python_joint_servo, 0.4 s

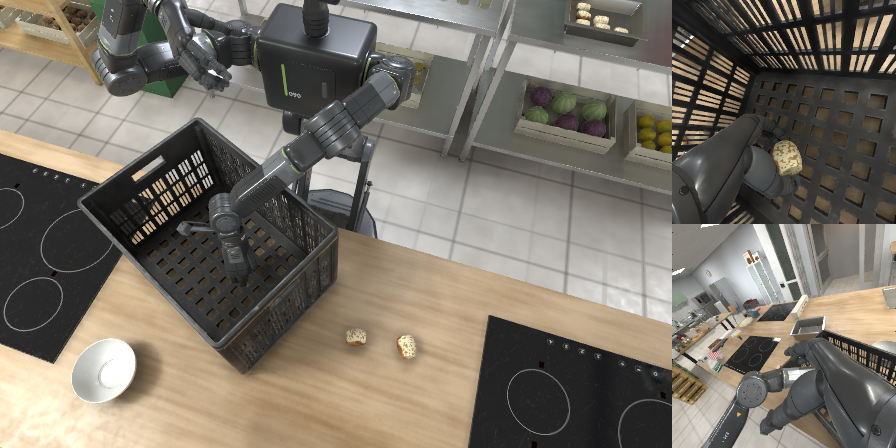R joints 104 33 -31 102 100 -90 92, 324 -48 594, -22 83 -52, 97 22 -5, 96, tips 15 -12 123, 21 106 124, 4 106 125, -13 107 122, -28 104 102. L joints 112 -11 -140 62 -57 58 -97, 533 -39 87, -34 -14 -93, -83 -42 37, 50, tips 15 -13 124, 23 -78 125, 6 -79 125, -10 -42 57, -22 -41 52. Torso joints 382. Camera 892 339 1134, -46 -14 -87, -31 95 1
right.servo_j([1.814, 0.568, -0.538, 1.779, 1.753, -1.565, 1.613])
right.gripper.move(0.096)
right.move_thumb(0.015, -0.012, 0.123)
right.move_index(0.021, 0.106, 0.124)
right.move_middle(0.004, 0.106, 0.125)
right.move_ring(-0.013, 0.107, 0.122)
right.move_little(-0.028, 0.104, 0.102)
left.servo_j([1.949, -0.185, -2.450, 1.082, -0.989, 1.018, -1.689])
left.gripper.move(0.050)
left.move_thumb(0.015, -0.013, 0.124)
left.move_index(0.023, -0.078, 0.125)
left.move_middle(0.006, -0.079, 0.125)
left.move_ring(-0.010, -0.042, 0.057)
left.move_little(-0.022, -0.041, 0.052)
torso.move(0.382)

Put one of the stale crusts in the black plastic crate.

right.servo_j([1.815, 0.567, -0.538, 1.780, 1.753, -1.565, 1.614])
left.servo_j([1.841, -0.231, -2.473, 0.973, -1.005, 1.029, -1.675])
left.gripper.move(0.036)
left.move_thumb(0.015, -0.014, 0.124)
left.move_index(0.023, -0.077, 0.125)
left.move_middle(0.006, -0.078, 0.125)
left.move_little(-0.021, -0.041, 0.053)
